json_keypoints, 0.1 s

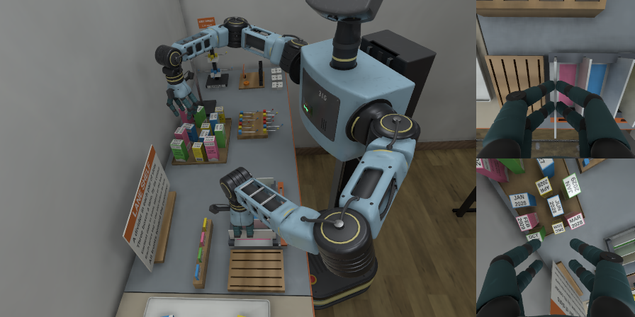R 480 -334 1056, 0 0 -100, -68 73 0, 41, tips 19 -29 131, 19 29 131, -19 29 131, -19 -29 131. L 414 134 893, 0 0 -100, -37 -93 0, 0, tips 19 6 130, 19 -7 130, -19 -7 130, -19 6 130. Base. Camera 490 596 1656, -14 -70 -70, -95 30 -12
{"right": {"points": [479.7, -334.4, 1176.2, 500.7, -356.9, 1056.2, 459.0, -311.8, 1056.2], "thumb": [18.6, -29.0, 131.4], "index": [18.6, 28.6, 130.9], "middle": [-18.6, 28.7, 130.9], "ring": [-18.6, -28.6, 130.9]}, "left": {"points": [413.5, 133.6, 1012.9, 410.0, 124.6, 892.9, 417.3, 143.2, 892.9], "thumb": [18.5, 6.2, 129.9], "index": [18.6, -7.3, 130.1], "middle": [-18.6, -7.0, 130.5], "ring": [-18.6, 6.4, 130.3]}, "base": [0.0, 0.0, 0.000]}

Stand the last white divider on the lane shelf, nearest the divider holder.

{"right": {"points": [479.8, -334.3, 1176.1, 501.0, -357.1, 1056.2, 458.9, -311.6, 1056.1], "thumb": [18.6, -29.3, 131.4], "index": [18.6, 29.2, 131.5], "middle": [-18.6, 29.2, 131.5], "ring": [-18.6, -29.2, 131.6]}, "left": {"points": [413.7, 133.8, 1009.4, 410.2, 124.6, 889.4, 417.7, 143.6, 889.4], "thumb": [18.5, -16.5, 116.1], "index": [18.6, 26.0, 105.6], "middle": [-18.6, 27.7, 104.7], "ring": [-18.6, -27.2, 105.4]}, "base": [0.1, 0.1, 0.000]}
